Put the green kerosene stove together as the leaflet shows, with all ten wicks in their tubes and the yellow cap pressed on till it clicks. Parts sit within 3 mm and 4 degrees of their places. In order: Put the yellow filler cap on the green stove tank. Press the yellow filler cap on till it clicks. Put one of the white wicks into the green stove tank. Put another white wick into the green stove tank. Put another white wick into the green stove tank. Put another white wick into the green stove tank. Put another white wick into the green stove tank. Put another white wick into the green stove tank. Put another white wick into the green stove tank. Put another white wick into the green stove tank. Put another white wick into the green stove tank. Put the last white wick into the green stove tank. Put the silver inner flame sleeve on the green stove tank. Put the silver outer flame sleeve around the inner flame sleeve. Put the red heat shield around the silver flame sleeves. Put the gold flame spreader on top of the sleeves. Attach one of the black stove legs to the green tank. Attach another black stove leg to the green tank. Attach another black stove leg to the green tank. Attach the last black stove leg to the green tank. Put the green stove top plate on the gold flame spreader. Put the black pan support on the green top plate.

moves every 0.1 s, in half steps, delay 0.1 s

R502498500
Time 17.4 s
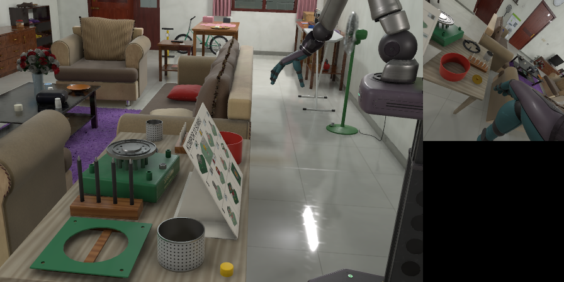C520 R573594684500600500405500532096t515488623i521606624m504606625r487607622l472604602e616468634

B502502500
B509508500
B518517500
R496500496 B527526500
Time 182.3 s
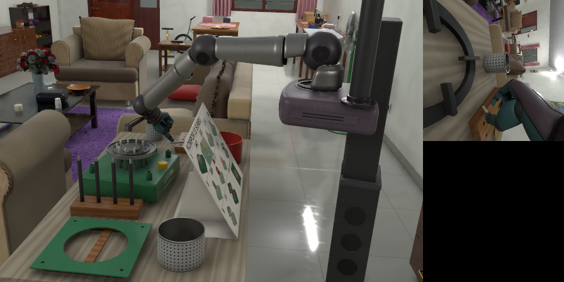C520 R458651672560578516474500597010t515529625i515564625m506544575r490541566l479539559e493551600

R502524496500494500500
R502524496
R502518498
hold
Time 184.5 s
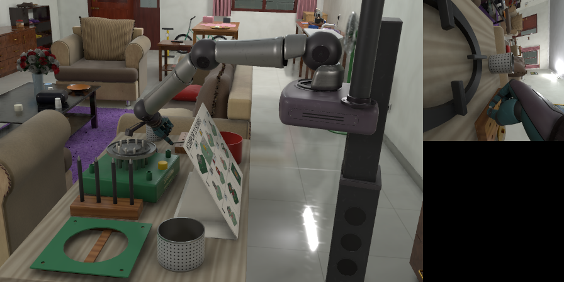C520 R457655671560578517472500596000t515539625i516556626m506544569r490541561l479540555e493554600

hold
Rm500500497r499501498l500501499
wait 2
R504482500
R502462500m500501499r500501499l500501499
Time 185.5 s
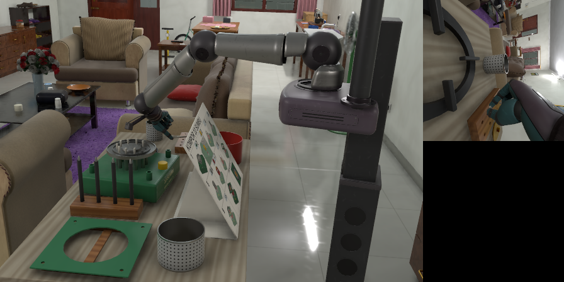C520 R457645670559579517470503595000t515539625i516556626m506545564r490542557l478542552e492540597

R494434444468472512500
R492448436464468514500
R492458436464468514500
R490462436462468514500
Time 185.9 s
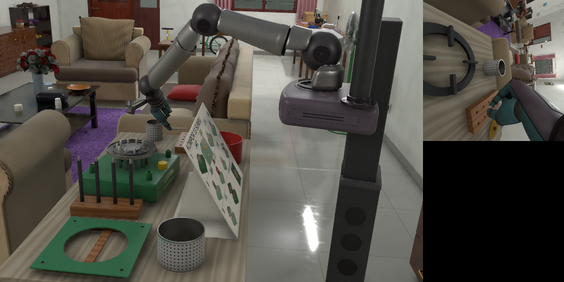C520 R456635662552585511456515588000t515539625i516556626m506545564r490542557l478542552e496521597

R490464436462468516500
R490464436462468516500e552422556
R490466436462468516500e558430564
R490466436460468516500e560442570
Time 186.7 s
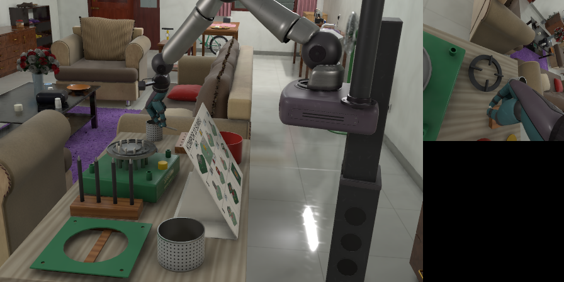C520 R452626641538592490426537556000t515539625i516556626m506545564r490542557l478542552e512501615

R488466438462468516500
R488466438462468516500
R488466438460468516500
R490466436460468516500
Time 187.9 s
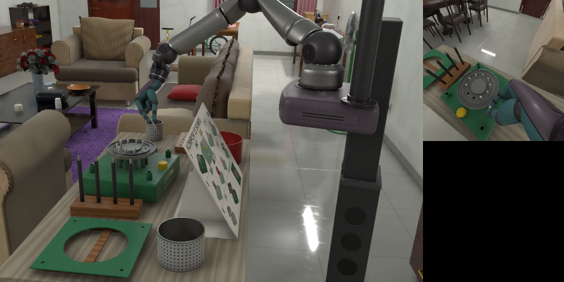C520 R446611610532582453405530487000t515539625i516556626m506545564r490542557l478542552e531517646

R486468436462468516500
R488470436462466516500
R486470436462466514500
R488472436462468514500
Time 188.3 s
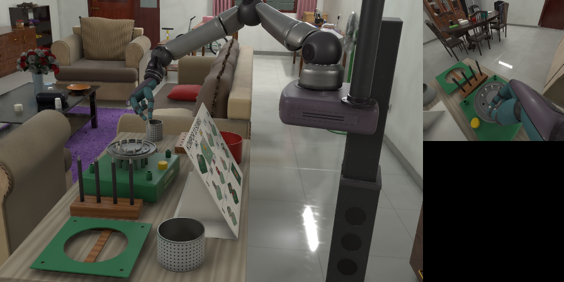C520 R444606600535574443408517465000t515539625i516556626m506545564r490542557l478542552e530528649

R488476438464470514500
R490488444468474512500
R492516456474478510500
R494544468482484508500
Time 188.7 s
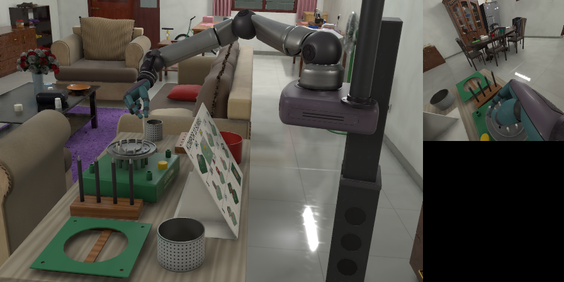C520 R442602591540566436413505451000t515539625i516556626m506545564r490542557l478542552e527536648

R498558482488492504500
R500556490494496502500e486560490
R502538496e492540494
hold
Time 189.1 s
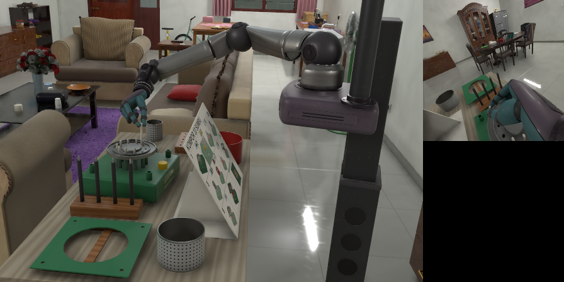C520 R441610587542562434417498445000t515539625i516556626m506545564r490542557l478542552e523548645

hold
R504502500
hold
hold
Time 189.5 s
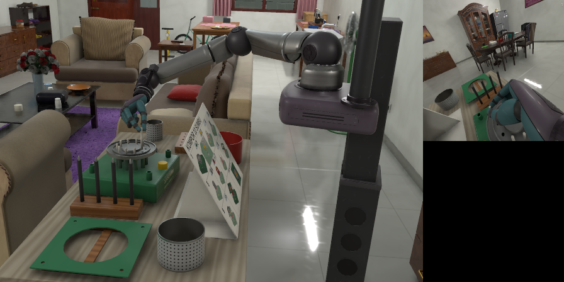C520 R442612587542562434417498445000t515539625i516556626m506545564r490542557l478542552e523549645

hold
R502506502498500500500
R502512504496500498500
R502518504
R502518502
R502514500
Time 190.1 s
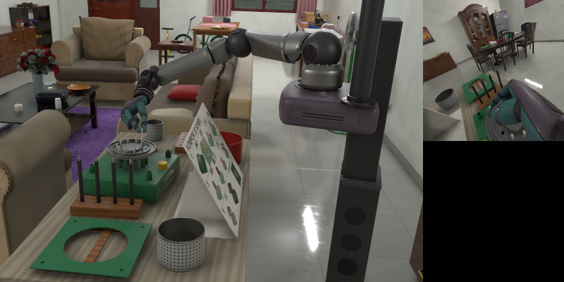C520 R442614588543560433417498445000t515539625i516556626m506545564r490542557l478542552e522552645

hold
hold
hold
hold
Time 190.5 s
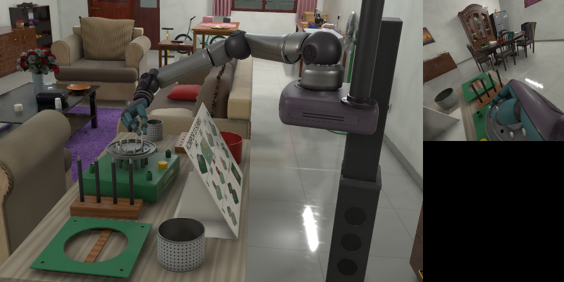C520 R442616588543560433417498445000t515539625i516556626m506545564r490542557l478542552e522552645

R502508500
R504518500
R504532500
R502542500
R502542500
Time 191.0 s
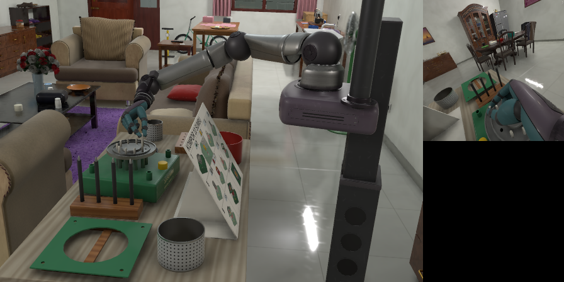C520 R442619588543560433417498445000t515539625i516556626m506545564r490542557l478542552e522555644

R502536498
hold
hold
hold
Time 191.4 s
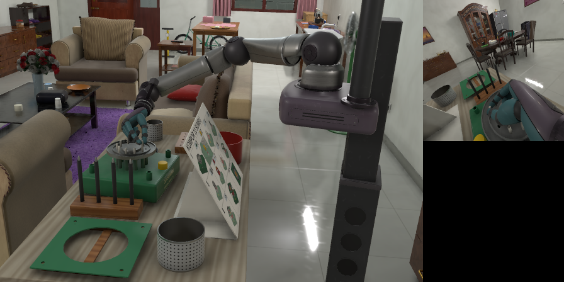C520 R442624588543560433417498445000t515539625i516556626m506545564r490542557l478542552e521558643

R502500500
R502500500
hold
Rt500506499i501493498
Rt500502499i500498499
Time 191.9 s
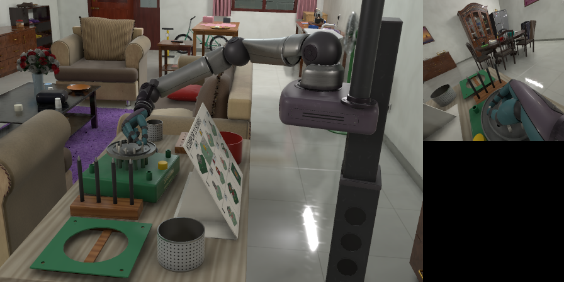C520 R442624588543560433417498445000t515539625i516556626m506545564r490542557l478542552e521558643

Rt500499500i500501500
Rt500497500i499503500
Rt500495500i499505500
Rt500491499i499509499m500500502r500498503l500499502
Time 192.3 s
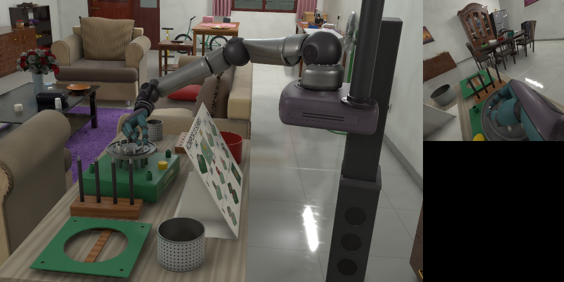C520 R442624588543560433417498445000t515536625i516558626m506545564r490542557l478542552e521558643

Rt500493499i499507499m500497505r500497504l501497503
Rt501496500i500504500m500499504r500499506l500499503
Rt500499500l500500502
Ri500499500m500500502r500501503l500500502
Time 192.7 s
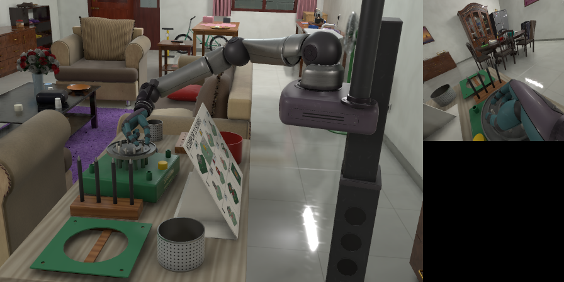C520 R442624588543560433417498445011t515529624i515565625m507543568r490540562l478540555e521558643

R502496500m500500502r500500502
R502482500m500500502r500500502l500500502
R504466504m500500502l501500502
R510462520504500504500m500500502
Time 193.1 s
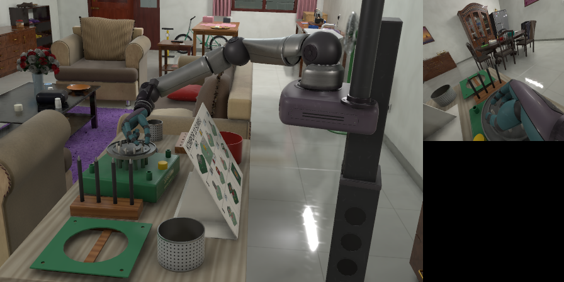C520 R442623588543560433417498445010t515529624i515565625m507543571r490540566l478540558e521557643

R520468544510500506500m500500502
R532486578516500510500m500500502l500500501
R542500606522498514500m500500502
R550510626526498516500
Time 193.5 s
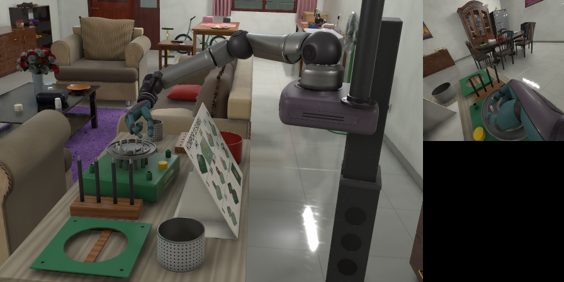C520 R445620598540566437417498444010t515529624i515564625m507543573r490540566l479539559e526551648

R554514636528498518500e560480540
R558518640528498518500
R558518642528498518500
R558518642530498518500
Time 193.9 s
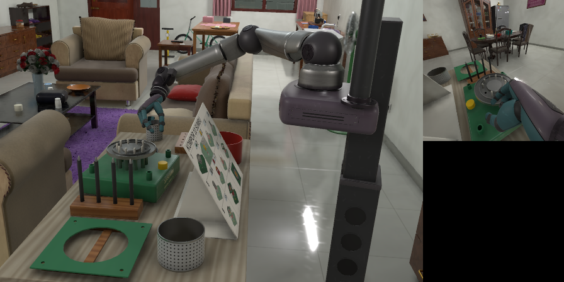C520 R452622617534577446418498444010t515529624i515564625m507543574r490540566l478539559e533548653

R558518640530498518500
R558520640530498518500
R558520640530498518500
R558520642530498518500e554502520
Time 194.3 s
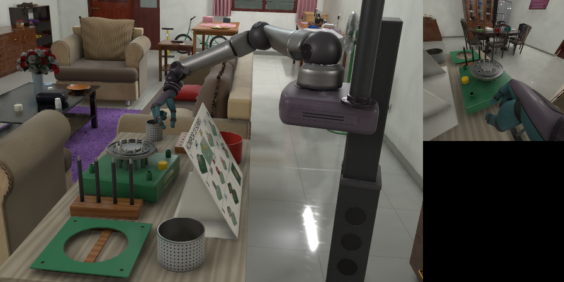C520 R460626642525589461418498442010t515529624i515564625m507543574r490540566l478539559e545545658

R558518640530498518500
R556518640530498518500
R558520638530498518500
R558520640530498518500
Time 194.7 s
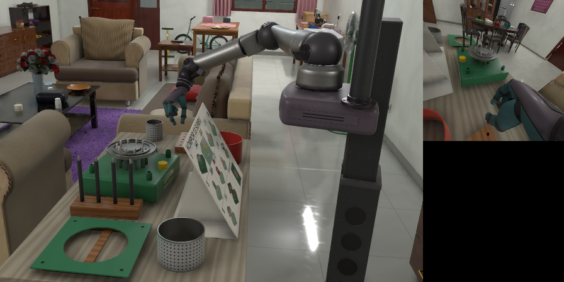C520 R468630665516596476419499441010t515529624i515564625m507543574r490540566l478539559e553546661

R558522638530498518500
R556520638528498518500
R556520634528498518500
R550520618526498516500
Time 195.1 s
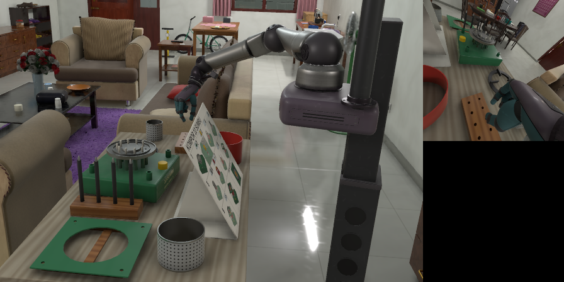C520 R475633685508599489419500441010t515529624i515564625m507543574r490540566l478539559e557548662

R542520598522498514500
R530526566
R518532538510500506500
R508526516
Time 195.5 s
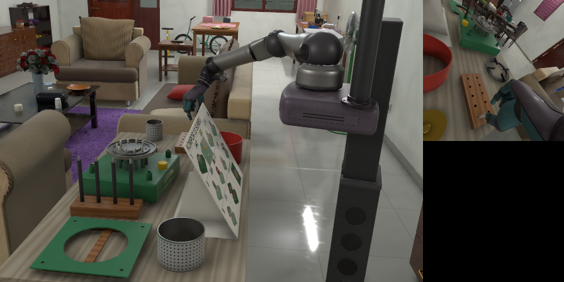C520 R481638701500600499420500440010t515529624i515564625m507543574r490540566l478539559e558554662

hold
hold
hold
hold
hold
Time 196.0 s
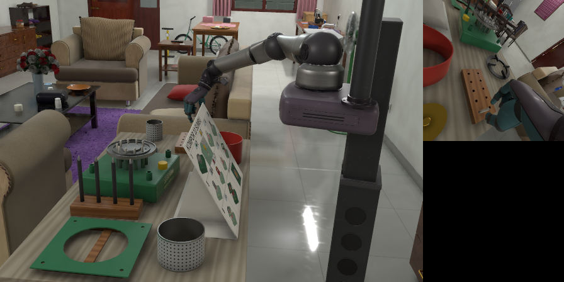C520 R481640702500600501420500440010t515529624i515564625m507543574r490540566l478539559e558555662

hold
R500498494
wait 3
R500506496t500505500i500496500
R500514494498500500500
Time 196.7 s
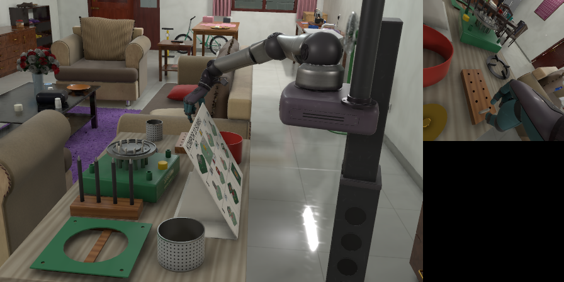C520 R481640701500600501420500440010t515529624i515564625m507543574r490540566l478539559e558555662

R500520494i500496500
R502522496t500504500i500495500
Rt500504500
Rt500504500i500495500
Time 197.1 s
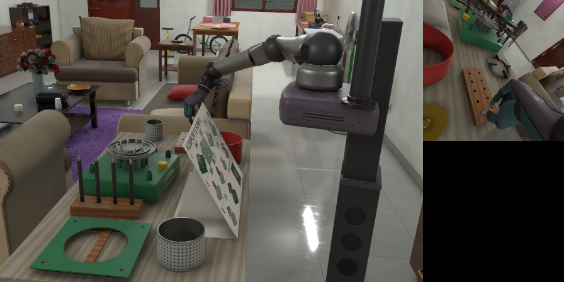C520 R481643701500600500420500440002t515534624i516560625m507543574r490540566l478539559e557557662

Rt500504500i501495500
Rt500502500
Rt501504498i501496498
Rt501507497i501494497m500500497r500500497l500500498
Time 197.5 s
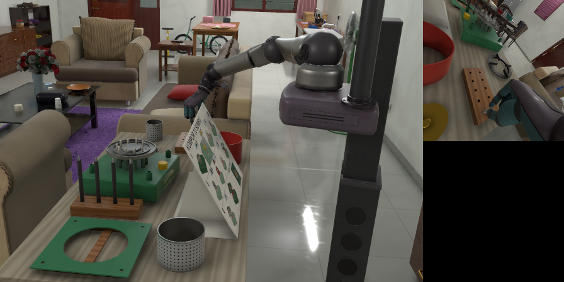C520 R481643701500600500420500440000t515537625i516555626m507543574r490540566l478539559e557558661

Rl501500497
Rt501508498i501493498m500500497r500500497
R500496496m500500497r500500497l501501498
R500482496m500500497l500500498
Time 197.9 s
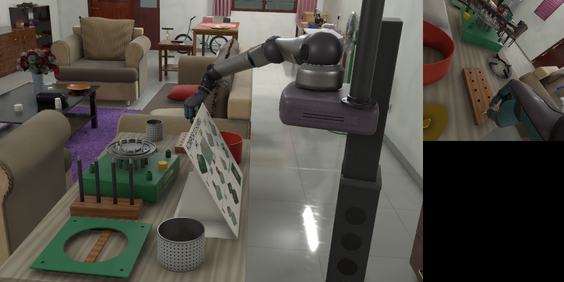C520 R481644701500600500420500440000t515538624i516555625m507543571r490540563l479540556e557558661

R500466496t500504499i500495498m500500497r500500497l500500498e510484506
R500448494i500495499m500501498r500501498l500501498e518468508
R498436484500498500500l500501499e522458510
R488440456500496500500r500501500e530450510
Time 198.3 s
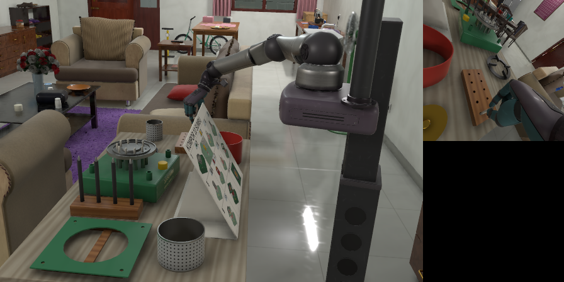C520 R481639701500600500420500440000t515538624i516556626m507544567r490541560l479541554e559554662

R474446424500494500500i501495498m500500501l500499501
R464454394498492502500
R458458376498490502500
R456460366498490502500
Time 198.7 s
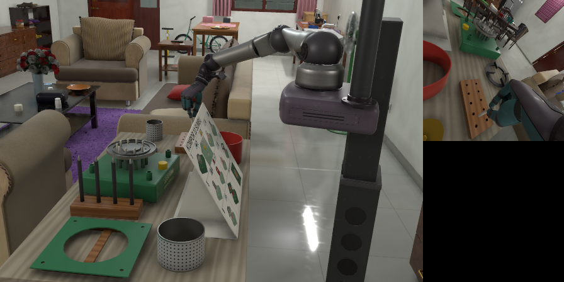C520 R478632692500600500421500438000t515538624i516555626m507544568r490541560l478540554e563547663

R454460362498490502500
R452460362498490502500
R452460360498490502500
R454460360498490502500e480458492
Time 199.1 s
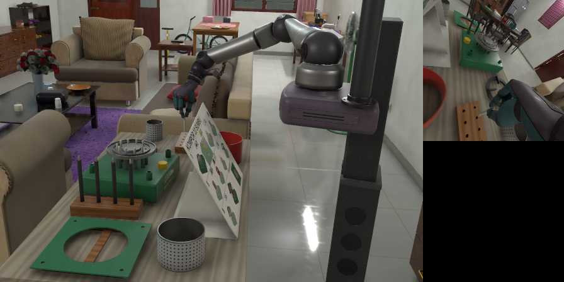C520 R470625669499600499425498433000t515538624i516555626m507544568r490541560l478540555e563536663

R454460360498490502500
R454460362498488502500
R452462362498488502500
R452462362498488502500
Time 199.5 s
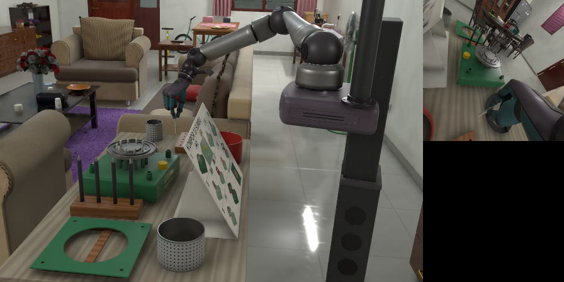C520 R463619648498600498429497429000t515538624i516555626m507544568r490541560l478540555e559529661

R454462360496490502500
R454460360496490502500
R454460362498490502500
R454460362498490502500
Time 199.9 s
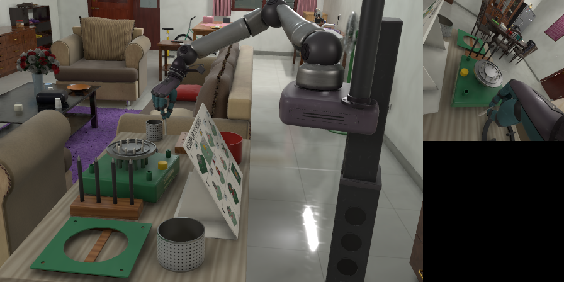C520 R455613626498600496434496425000t515538624i516555626m507544568r490541560l478540555e550523657

R454462362498490502500e434474466
R454462368498490502500
R458468376498490504500
R466484398498492502500
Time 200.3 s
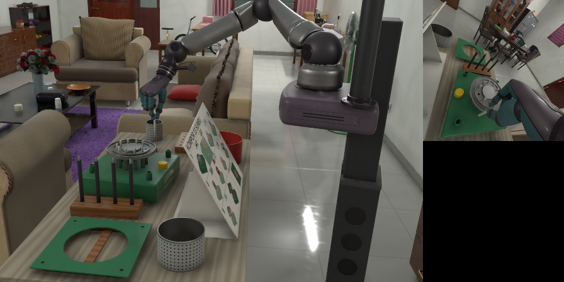C520 R448608606497600495438495422000t515538624i516555626m507544568r490541560l478540555e540519651

R476504420498494502500
R486524450
R492534474
R498528490
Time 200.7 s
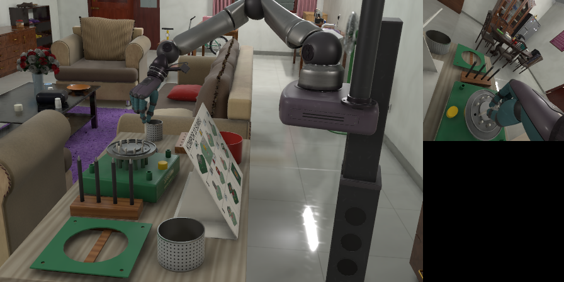C520 R444608594497600495440494420000t515538624i516555626m507544568r490541560l478540555e534519648

hold
hold
hold
hold
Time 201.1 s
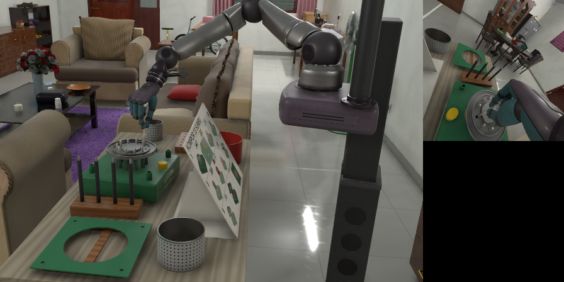C520 R444611593497600494440493420000t515538624i516555626m507544568r490541560l478540555e533521648

hold
Rt502504499
hold
hold
hold
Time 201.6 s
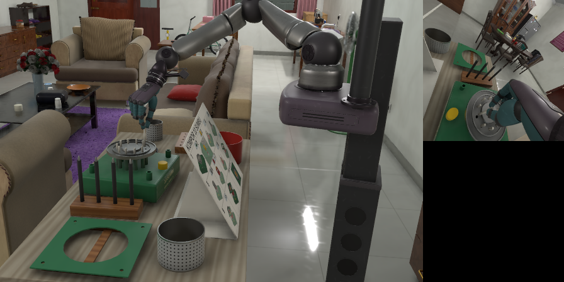C520 R444611593497600494440493420000t516538624i516555626m507544568r490541560l478540555e533521648

hold
R502500502
hold
Rt499504499
hold
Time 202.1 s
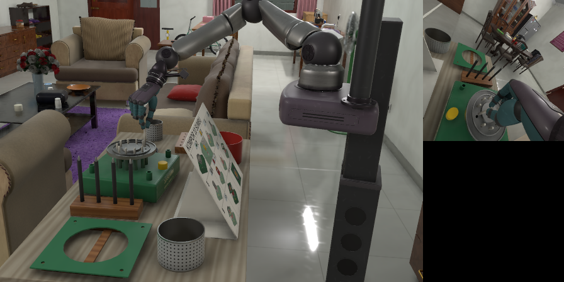C520 R444611593497600494440493420000t516538624i516555625m507544568r490541560l478540555e533521648

hold
R504500500502500500500
R504504500504500500500
R504508500506500500500
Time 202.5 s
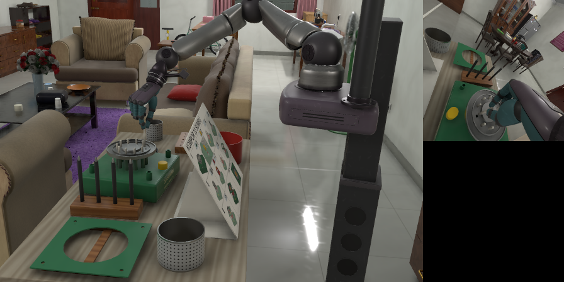C520 R444612593497600495440494420000t516537624i516555625m507544568r490541560l478540555e533521648

R504512500506500500500
R504514500
R504514500
hold
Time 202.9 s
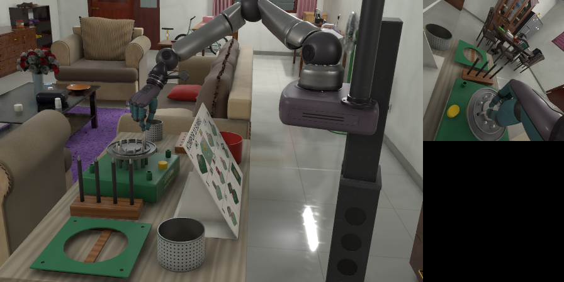C520 R444613593497600497440496420000t516537624i516555625m507544568r490541560l478540555e532520647

hold
hold
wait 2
R502512498
R502526498502500498500
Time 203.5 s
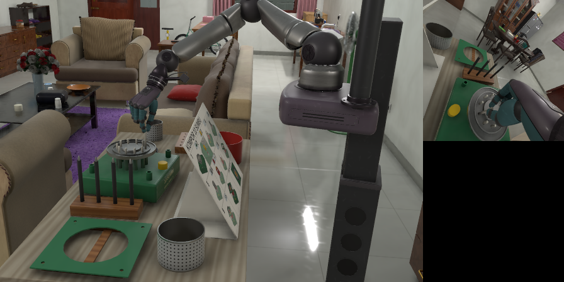C520 R444615593497600498440496420000t516537624i516555625m507544568r490541560l478540555e531521647

R502544498
R500554500
R502554500
R502546500
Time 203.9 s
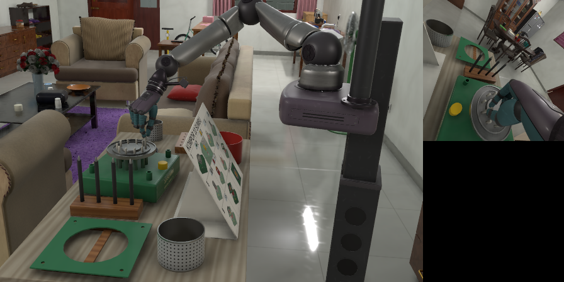C520 R444620593498600498440497420000t516537624i516555625m507544568r490541560l478540555e530524647

R502530500
hold
hold
hold
